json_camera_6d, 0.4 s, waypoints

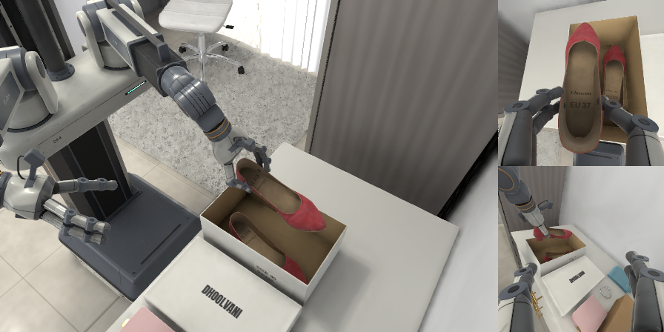R -252 71 650, 92 21 34, 21 47 -86, 126, tips 0 -75 146, 12 74 147, -12 74 147. L 14 26 900, 51 67 54, -57 74 -36, 46, tips 0 32 145, 12 -33 147, -12 -30 146. Camera 891, 0 -66 -75
{"right": {"position": [-0.252, 0.071, 0.650], "rotation": [0.339, -0.859, -0.383, 0.214, 0.467, -0.858], "gripper": 0.126, "thumb": [0.000, -0.075, 0.146], "index": [0.012, 0.074, 0.147], "middle": [-0.012, 0.074, 0.147]}, "left": {"position": [0.014, 0.026, 0.900], "rotation": [0.641, 0.126, -0.757, -0.573, 0.735, -0.363], "gripper": 0.046, "thumb": [0.000, 0.032, 0.145], "index": [0.012, -0.033, 0.147], "middle": [-0.012, -0.030, 0.146]}}

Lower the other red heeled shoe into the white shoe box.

{"right": {"position": [-0.252, 0.071, 0.650], "rotation": [0.338, -0.860, -0.383, 0.214, 0.466, -0.859], "gripper": 0.126, "thumb": [0.000, -0.075, 0.146], "index": [0.012, 0.074, 0.147], "middle": [-0.012, 0.074, 0.147]}, "left": {"position": [0.013, 0.072, 0.959], "rotation": [0.640, 0.124, -0.758, -0.572, 0.736, -0.363], "gripper": 0.032, "thumb": [0.000, 0.001, 0.134], "index": [0.012, -0.006, 0.138], "middle": [-0.012, -0.007, 0.139]}}
